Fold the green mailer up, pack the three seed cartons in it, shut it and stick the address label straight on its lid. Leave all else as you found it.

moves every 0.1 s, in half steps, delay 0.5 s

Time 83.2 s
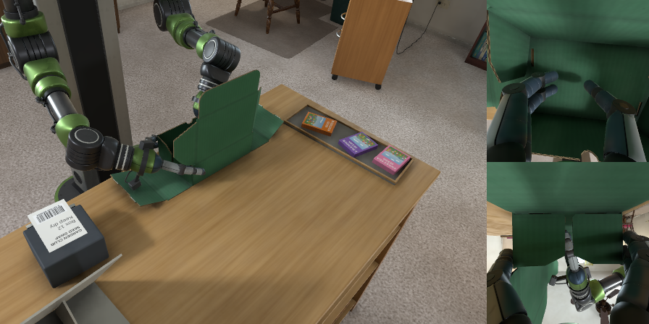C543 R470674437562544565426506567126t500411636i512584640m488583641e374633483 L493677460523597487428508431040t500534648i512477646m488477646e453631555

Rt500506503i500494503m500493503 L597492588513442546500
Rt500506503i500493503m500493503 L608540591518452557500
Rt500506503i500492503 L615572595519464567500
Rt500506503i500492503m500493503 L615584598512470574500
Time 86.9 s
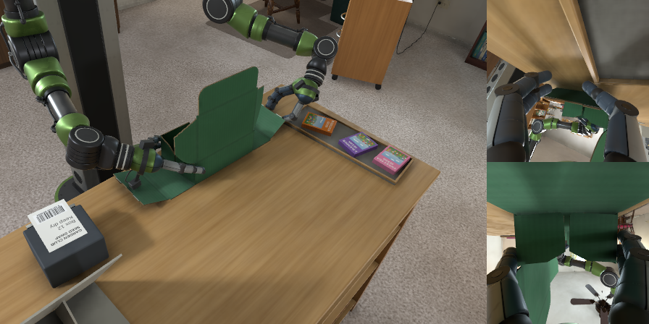C543 R470674438562544565426506567126t500414640i512579644m488578644e374632483 L537682501428569491532521407046t500532645i512468646m488468646e494617551

L483440488496504487500t500499500
L486434488492510477500
L486438491481520468500t500498500
L489446491470530460500
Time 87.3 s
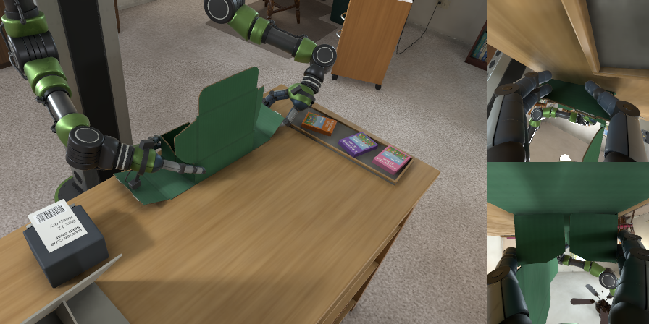C543 R470674438562544565426506567126t500414640i512579644m488579644e374632483 L531681495423563489531521407051t500536646i512468646m488468646e490619550

L489454491460540455500t500499500
L490460490457544452500
L490462487459546451500
L488464484459548451500
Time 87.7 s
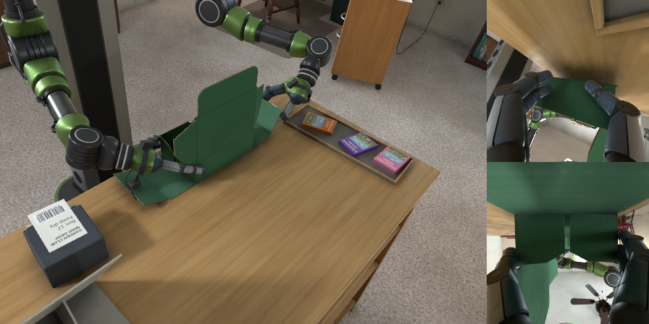C543 R470674437562544565426506567126t500414639i512580643m488580644e374632483 L529673493428569489530516406049t500535646i512468646m488468646e484623552

L486466480459548451500t500501500
L484470474457548452500
L476472465456548454500
L466476455456548454500t500502500
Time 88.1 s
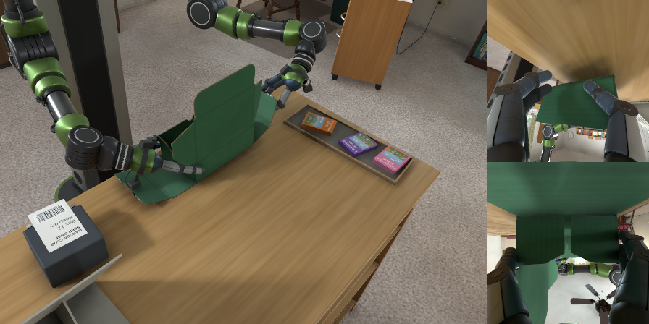C543 R469674437562544565426506567126t500413639i512580643m488581643e374632483 L528667491442580487515495401047t500533646i512468646m488468646e480625553

L456480445457544452500
L445486436460542449500t500503500
L435490432461536444500t500504500
L431496430463534441500
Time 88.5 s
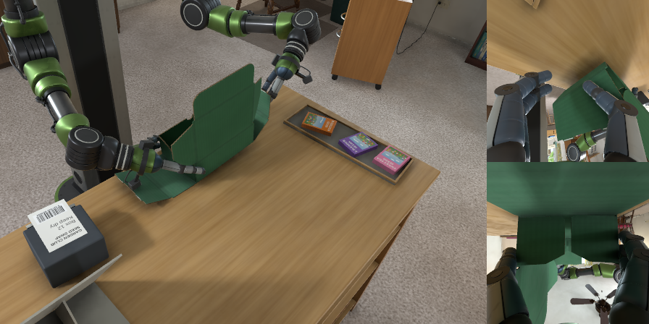C543 R469674437562544565426506567126t500413639i512580643m488581643e374632483 L527662488463591480483472406047t500532646i512468646m488468646e473627555

L439504439465534437500t500505500
L451516448468532437500t500506501
L453538453469526435500t500512502
Ri500497502 L457556458468514434500t500517504
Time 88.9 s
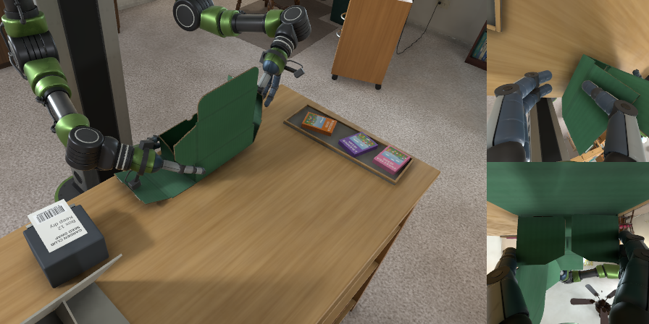C543 R469674437562544565426506567126t500413639i512580642m488581643e374632483 L522659481478592468457461419045t500531645i512468646m488468646e468629556

R505498509500498500500t500507503i500494503 L465564469469500433500t500521504
L481566485471486431500t500514502
Rt500505503i500495503 L493566498474474431500
Rt500506503i500493503 L503560509479470437500t500502500
